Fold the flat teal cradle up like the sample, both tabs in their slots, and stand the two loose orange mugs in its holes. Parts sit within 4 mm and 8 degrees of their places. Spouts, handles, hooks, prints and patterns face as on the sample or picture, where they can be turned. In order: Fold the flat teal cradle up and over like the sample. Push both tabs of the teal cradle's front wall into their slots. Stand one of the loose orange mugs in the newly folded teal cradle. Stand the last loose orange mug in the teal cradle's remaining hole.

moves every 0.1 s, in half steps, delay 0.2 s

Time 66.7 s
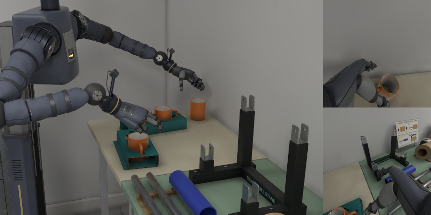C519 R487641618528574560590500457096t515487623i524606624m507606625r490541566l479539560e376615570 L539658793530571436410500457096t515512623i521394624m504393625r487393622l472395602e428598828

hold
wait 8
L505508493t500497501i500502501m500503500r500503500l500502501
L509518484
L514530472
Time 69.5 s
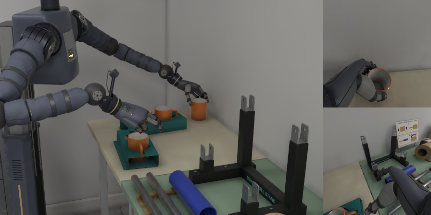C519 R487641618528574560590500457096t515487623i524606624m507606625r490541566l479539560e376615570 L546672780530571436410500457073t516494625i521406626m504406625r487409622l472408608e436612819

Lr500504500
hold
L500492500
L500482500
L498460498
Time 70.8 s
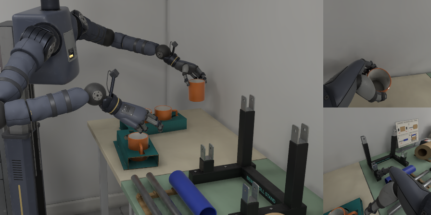C519 R487641618528574560590500457096t515487623i524606624m507606625r490541566l479539560e376615570 L540644773529571436409500459073t515495625i521407626m503407625r487411622l472409608e430601826

L438494419500506498500e484502503
L435498418498506500500
L435498418498506500500
L435498418500506500500
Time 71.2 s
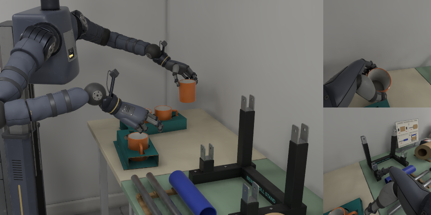C519 R487641618528574560590500457096t515487623i524606624m507606625r490541566l479539560e376615570 L526643756527571435408500462073t515495625i521407626m503407625r487411622l472409608e427602827

L435498418500506500500
L438498419500506500500
L437498417500506500500
L437498417500506502500e509550474
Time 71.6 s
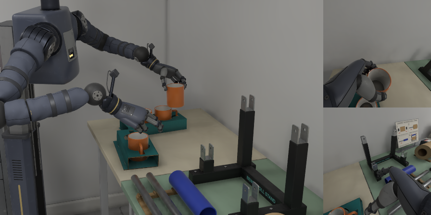C519 R487641618528574560590500457096t515487623i524606624m507606625r490541566l479539560e376615570 L512643738525571434406501465073t515495625i521407626m503407625r487411622l472409608e426610824

L437498417500506502500e511556465
L437498417500506500500e511560457
L435500418500506500500e509564449
L435498418500506500500e510566441
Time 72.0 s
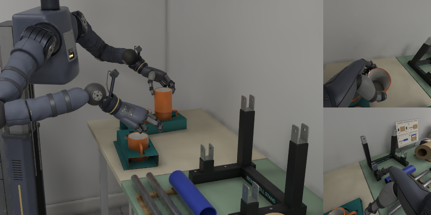C519 R487641618528574560590500457096t515487623i524606624m507606625r490541566l479539560e376615570 L499643720522571433405500469073t515495625i521407626m503407625r487411622l472409608e427622816

L435498418498506500500e508566433
L436498420498506500500e505564427
L436502422500506500500e500560424
L444512432500506500500
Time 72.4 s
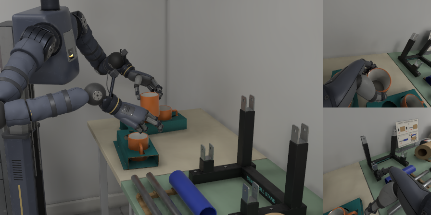C519 R487641618528574560590500457096t515487623i524606624m507606625r490541566l479539560e376615570 L484643703519570432404500473073t515495625i521407626m503407625r487411622l472409608e429637802

L454526447502506502500
L468542464
L481552478502502502500
L489546488e483506498
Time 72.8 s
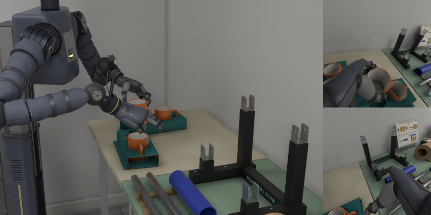C519 R487641618528574560590500457096t515487623i524606624m507606625r490541566l479539560e376615570 L474648690517571432403500476073t515495625i521407626m503407625r487411622l472409608e425646790

L494530493e492500502
L498514498
hold
hold
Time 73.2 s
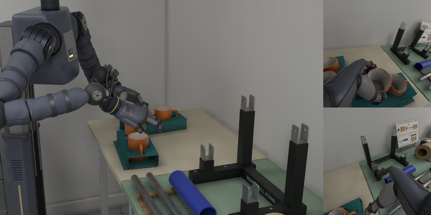C519 R487641618528574560590500457096t515487623i524606624m507606625r490541566l479539560e376615570 L473656688516572432403500477073t515495625i521407626m503407625r487411622l472409608e422646790

hold
Lt502472497i499514501m501511500
hold
L500498502
hold
